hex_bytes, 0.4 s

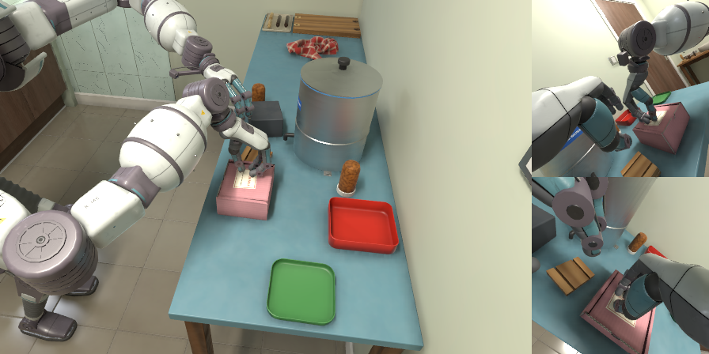R -28 672 763, -10 100 0, 100 10 2, 9, tips 22 44 152, 30 72 153, 6 75 154. L -63 587 891, 41 77 -49, -49 64 59, 60, tips 21 -18 153, 30 -98 154, 6 -98 154. Base. Camera 759, 2 68 73, 100 -4 0

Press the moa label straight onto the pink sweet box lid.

79C7DD78E80F7FA802E4D7F97BD80B80082F8138008018098008008008008008007DE800800800800800800800800800800800800
